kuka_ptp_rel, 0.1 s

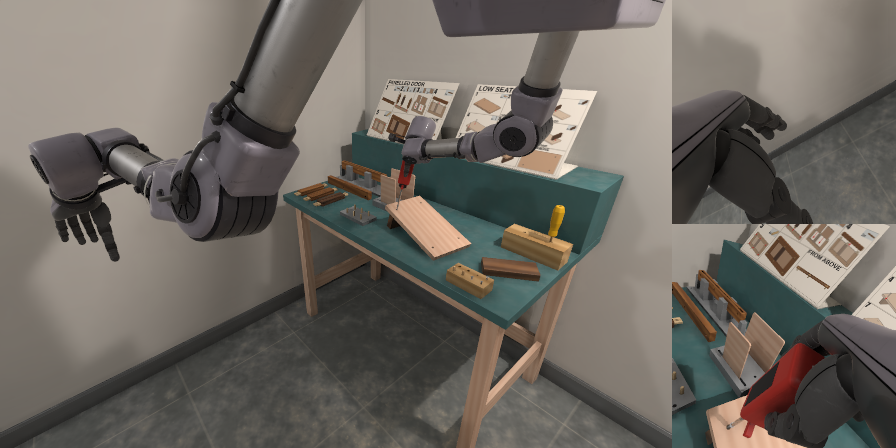R joints 5 14 70 -32 -49 88, 509 -483 264, 28 -6 -96, 40 -90 17, 36, tips 12 21 124, 23 71 125, 5 72 125, -12 43 56, -28 40 51. L joints 21 20 75 22 -60 -6, 592 424 334, 0 0 -100, -100 0 0, 96, tips 15 12 123, 26 -105 124, 5 -106 125, -16 -106 122, -40 -102 103. Torso joints 795. Base. Camera -154 489 669, 65 -60 -47, -70 -72 -4

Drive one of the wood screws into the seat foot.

R: PTP_REL {A1 0.34, A2 -0.03, A3 -0.23, A4 0.42, A5 -0.39, A6 -0.49}
R: GRIP(21.0)
